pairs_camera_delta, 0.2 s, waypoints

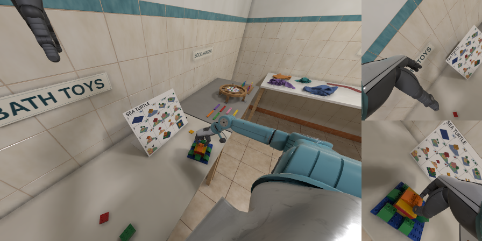R 126 141 732, 0 78 62, -92 -25 31, 15, tips 15 26 124, 15 67 125, 7 45 63. L -246 -136 231, 0 79 62, 63 48 -61, 96, tips 15 12 123, 21 -106 124, 4 -106 125. Base. Camera 634, 0 -79 -62

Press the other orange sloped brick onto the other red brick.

R: position x=+0 y=+1 z=+0 grip=-15 thumb thumb_x=+2 thumb_y=+13 thumb_z=-3 index index_x=+2 index_y=-14 index_z=-4 middle middle_x=+0 middle_y=+0 middle_z=+0 | L: position x=+0 y=+0 z=+0
